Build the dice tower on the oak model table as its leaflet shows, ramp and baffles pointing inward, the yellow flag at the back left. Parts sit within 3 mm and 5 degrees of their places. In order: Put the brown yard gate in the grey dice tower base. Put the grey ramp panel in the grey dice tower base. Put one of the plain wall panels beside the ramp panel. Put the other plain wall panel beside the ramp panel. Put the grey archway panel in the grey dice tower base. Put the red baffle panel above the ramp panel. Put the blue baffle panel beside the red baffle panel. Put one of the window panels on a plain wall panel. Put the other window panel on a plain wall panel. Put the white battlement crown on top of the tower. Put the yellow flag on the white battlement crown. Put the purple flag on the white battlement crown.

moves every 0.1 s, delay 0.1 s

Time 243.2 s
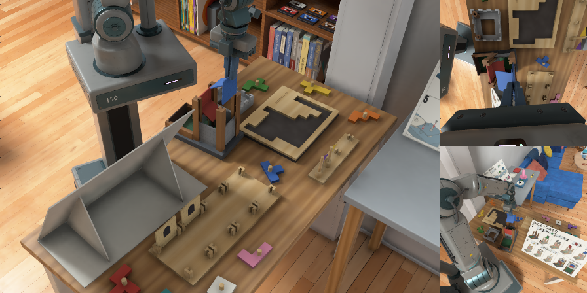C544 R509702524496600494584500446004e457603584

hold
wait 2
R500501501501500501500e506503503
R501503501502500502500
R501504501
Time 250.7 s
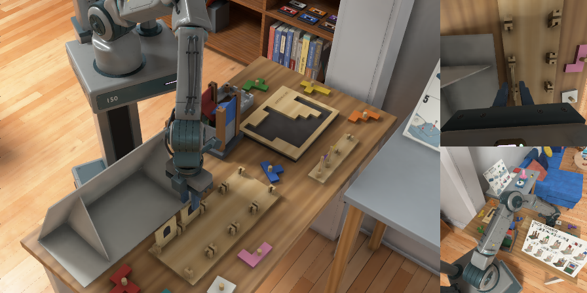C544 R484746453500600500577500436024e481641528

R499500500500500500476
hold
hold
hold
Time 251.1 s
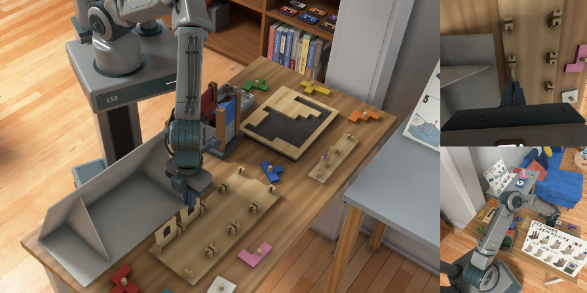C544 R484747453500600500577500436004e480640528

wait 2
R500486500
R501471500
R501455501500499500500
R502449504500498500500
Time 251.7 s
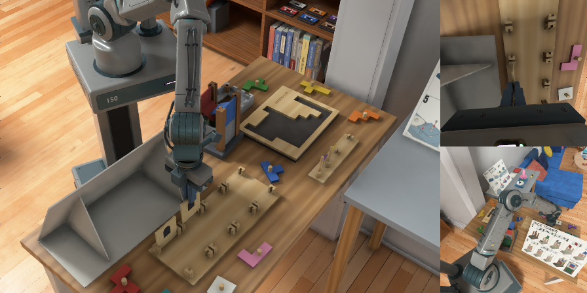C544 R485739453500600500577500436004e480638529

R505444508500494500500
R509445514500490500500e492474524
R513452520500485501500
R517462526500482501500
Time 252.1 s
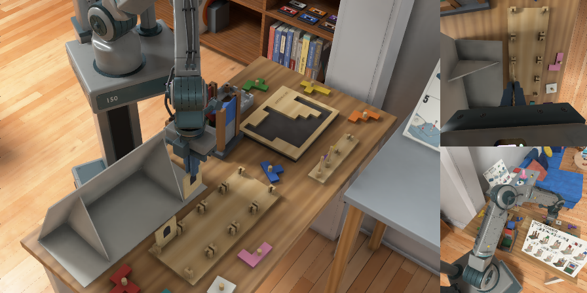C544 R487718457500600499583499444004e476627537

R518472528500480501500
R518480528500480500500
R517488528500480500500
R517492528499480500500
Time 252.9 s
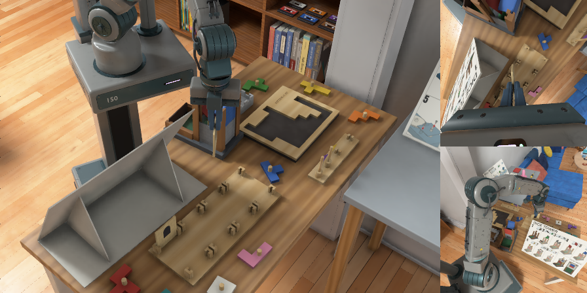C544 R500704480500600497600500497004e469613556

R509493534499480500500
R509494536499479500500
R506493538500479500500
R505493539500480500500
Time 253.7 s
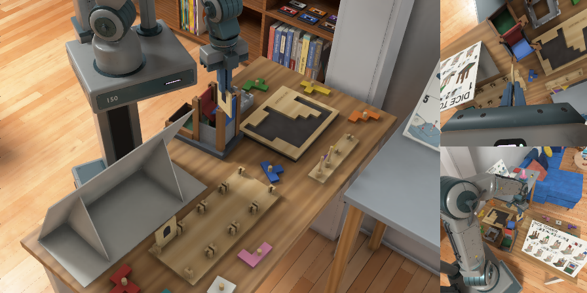C544 R505699510503600495586500551004e452602571

R499493544500480500500
R499494544500480500500
R499497544500480499500
R499501542500481499500
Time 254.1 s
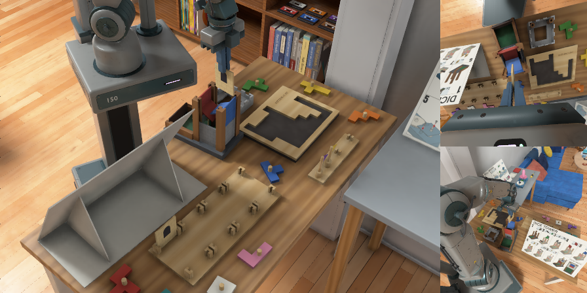C544 R505696528505600495568500573004e440598577

R499511531500486500500
R499519518500491500500
R500517507
hold
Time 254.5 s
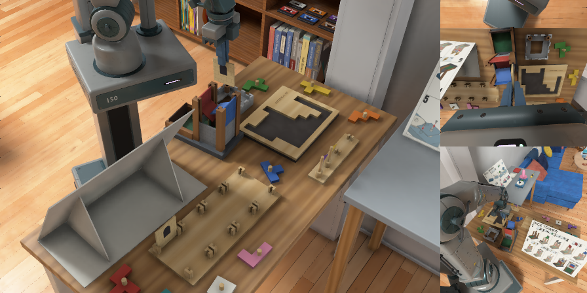C544 R504701539506600496554500584004e435597579

hold
hold
hold
hold
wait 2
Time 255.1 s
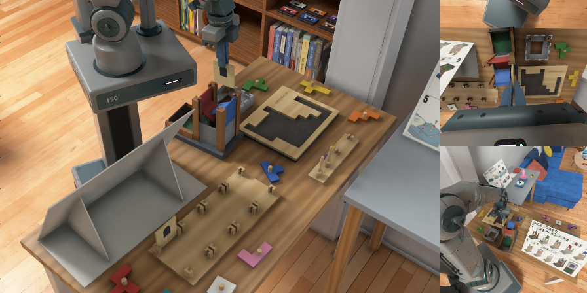C544 R504702539506600496554500584004e435598579

R501502500
R502505499
R502506499
R501505499499500500500
R499504500
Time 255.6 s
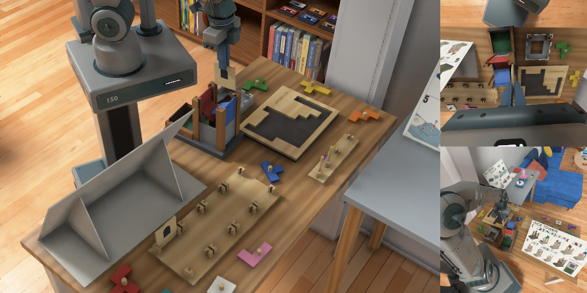C544 R505704539506600496554500584004e437598579

R498504501
R499504501
R500504500
R501505499501500502500
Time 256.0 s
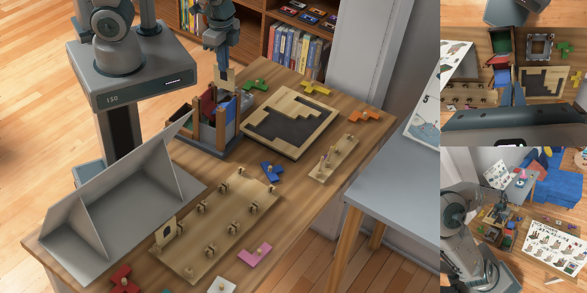C544 R505705539506600495554501584004e437598579

R502505499502500503500
R502504499502500503500
hold
hold
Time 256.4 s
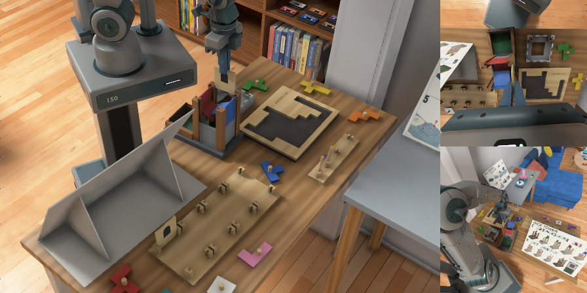C544 R505707539503600498554501584004e441599578

hold
R500503499501500501500
R501507499501500502500
R502513499501500502500e517504501
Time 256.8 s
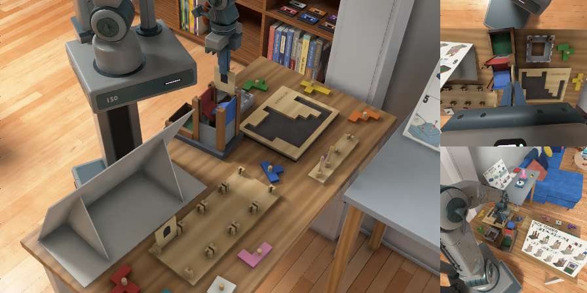C544 R505708538502600498554500584004e442599578

R501517499501500502500
R500525500
R500531499
R500528500
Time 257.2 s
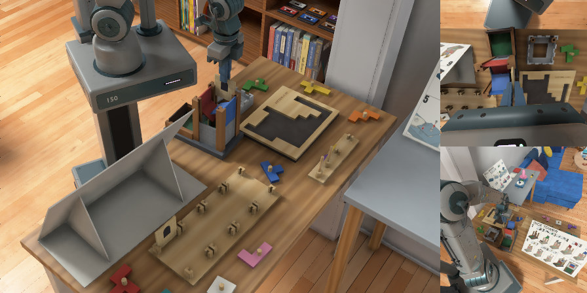C544 R506716538500600499554501584004e449600578

R500520500
R500513500
R500510499
hold
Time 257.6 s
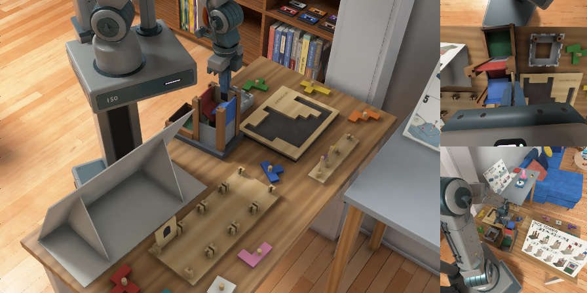C544 R506724538500600499554501584004e456603577

R500502500
hold
hold
R500500500500500500520
hold
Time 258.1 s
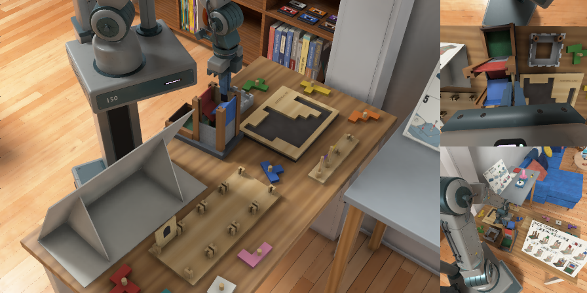C544 R506725538500600499554500584009e457603576

hold
R500500500
hold
hold
R500491500
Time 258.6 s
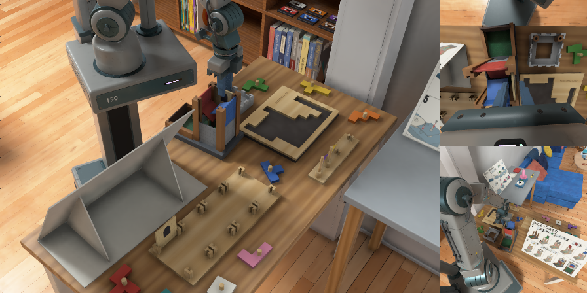C544 R506725538500600499554500584024e457603576

R500481499
R501467491500503500500
R501461480500506500500
R503472463500512500500
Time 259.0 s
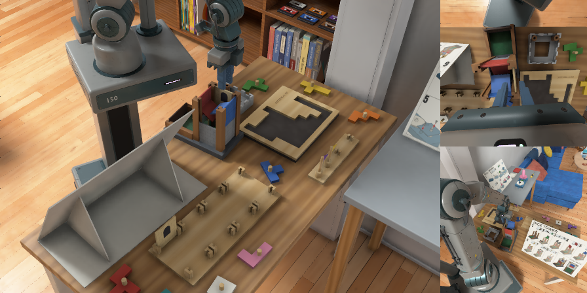C544 R506716536500600499556501583024e452601577

R505491450500517500500
R507507441500520500500
R507512440500520500500e540519478
R505512440500520500500
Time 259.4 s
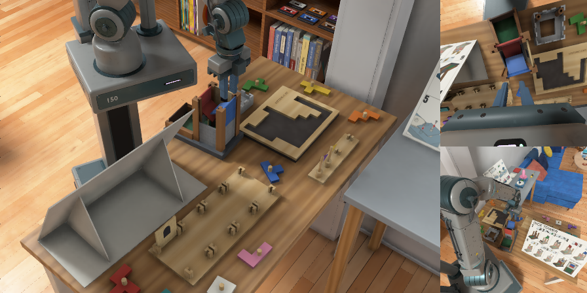C544 R508712516500600500574500568024e457604572

R505512441500521500500
R504513441499521500500
R501513443499520499500
R497512447499520499500
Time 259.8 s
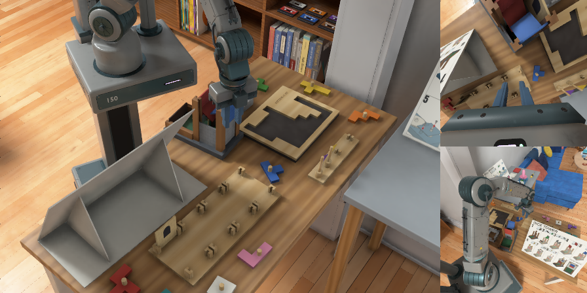C544 R510717493499600500590501544024e471613561

R493512449500521500500
R489513453500521500500
R486513455499521500500
R482513459499521499500e508522474
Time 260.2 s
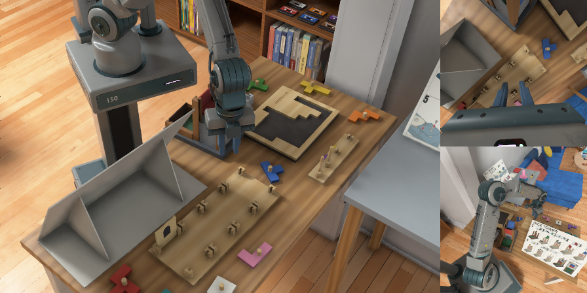C544 R507723473499600500599501517024e478623548

R479512461499520499500
R475513464500520500500
R471512467500521500500
R468513470500521500500
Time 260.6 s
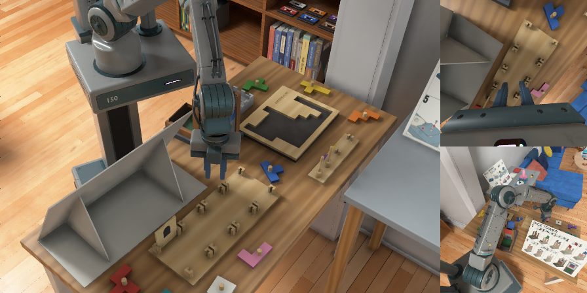C544 R498728458499600500599501488024e480632537

R465512472499521499500
R464513473499520499500
R463512474499520500500
R463513474500520500500
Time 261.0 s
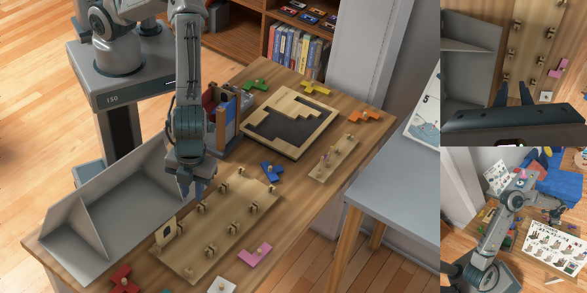C544 R485733446500600500592500460024e477637528

R465513475500520500500e492518478
R472516481500516500500
R482516487500511500500
R491512494
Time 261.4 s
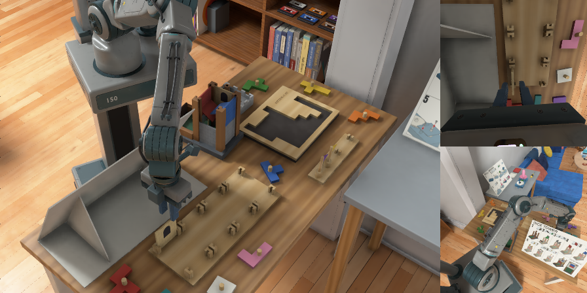C544 R472739438500600500579500439024e474644519

hold
R499501500499500500500
R500499500
hold
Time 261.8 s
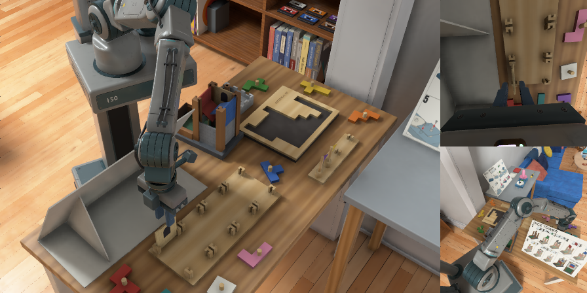C544 R470741436500600500577500436024e473646517

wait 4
R500508500
R500515500501500500500
R499517500
R499512499
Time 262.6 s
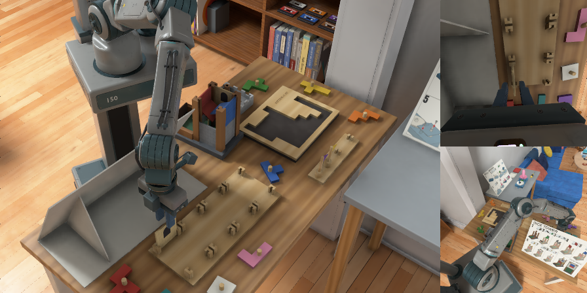C544 R471743437500600500577500436024e474647516

R500507500
hold
hold
hold
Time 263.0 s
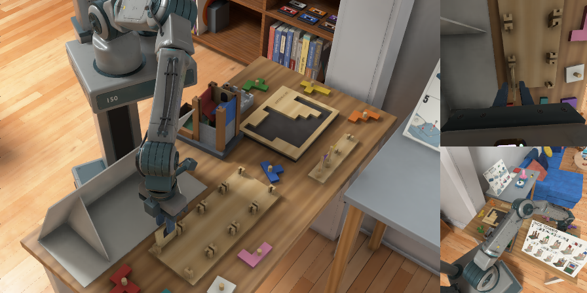C544 R470747436500600500577500436024e474649515

R500499501500500500476
hold
hold
hold
hold
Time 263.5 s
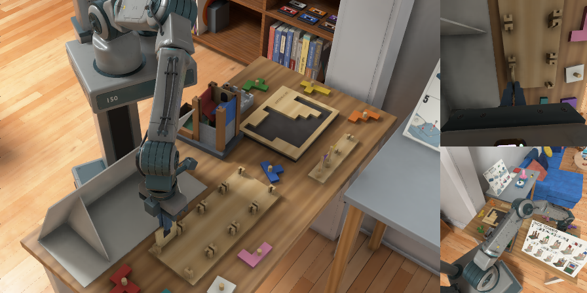C544 R470747436500600500577500436004e474649515

hold
R500486500
R501472501500499500500
R507460504500495500500
R515461510500490500500
R524468514499485501500
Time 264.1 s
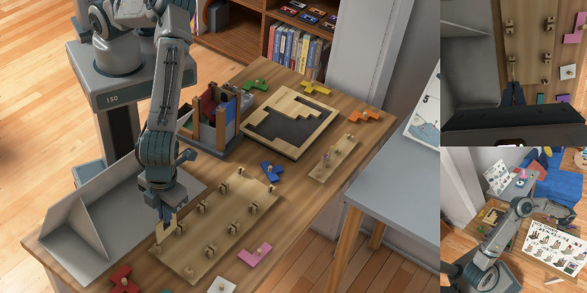C544 R471738437500600500579500438004e473644518

R529477518499481501500e510484521
R531483518499480501500e510487520
R530484518500480500500e508488519
R529484519500480500500e505487519
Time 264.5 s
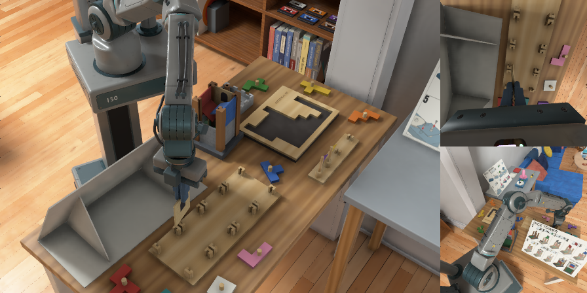C544 R482727443499600499591500459004e476637526

R529483520499479500500
R527484522499479500500
R523484525500480500500
R519484528500480500500
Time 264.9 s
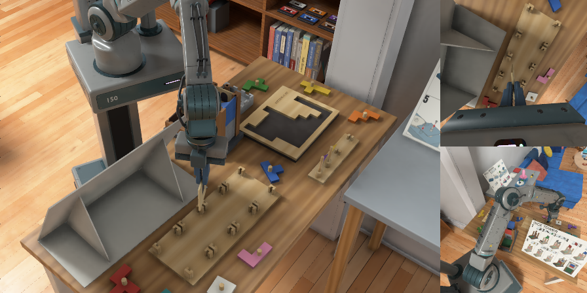C544 R493721451500600497599500486004e477631534

R516484531499480500500
R513483533499479500500
R509483536499480500500
R505483539500480500500
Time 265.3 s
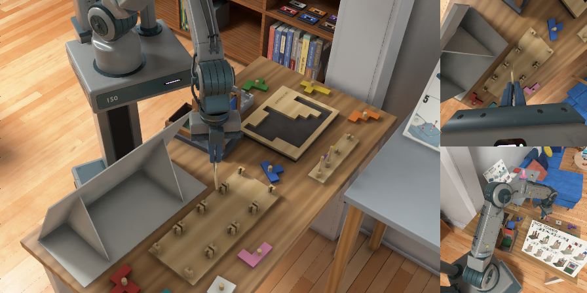C544 R500714463501600496599500515004e475623543

R502484542500480500500
R498484545499480500500
R495484547499480500500
R492483550500479500500
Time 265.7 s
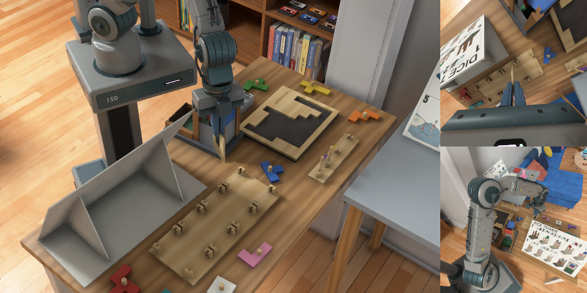C544 R501708480502600495591500542004e467612555

R490483552500479500500
R488484553500480500500
R488484553500480500500
R488487553500480499500
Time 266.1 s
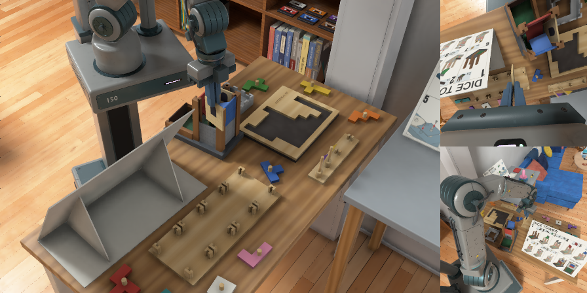C544 R498701500504600495575500566004e451602568

R489492550500481499500
R491504537500486500500
R496516521501492501500
R499516507501497501500
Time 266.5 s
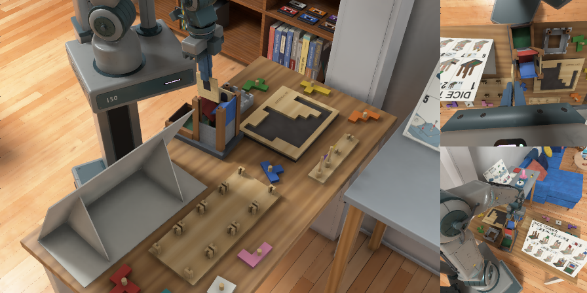C544 R493698519507600495556500583004e434597576

hold
hold
hold
hold
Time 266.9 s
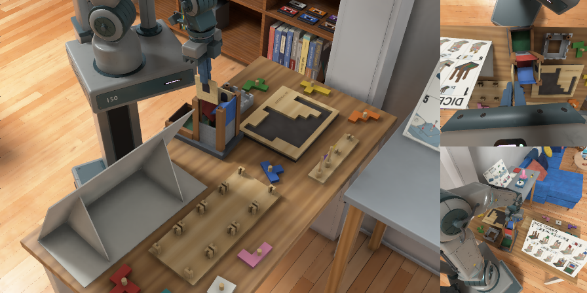C544 R493702521506600496554500584004e435598576

hold
hold
hold
R502502500
R502503500
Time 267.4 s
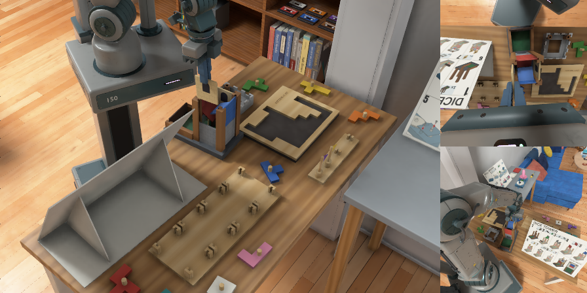C544 R493702521506600496554500584004e435598576

R502503500
R501503500
R500504500
R500505500
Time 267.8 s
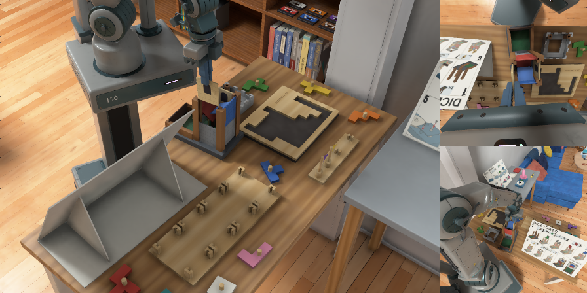C544 R493703521506600496554500584004e437598576

R499504500
R498504501
R499504501
R500504500
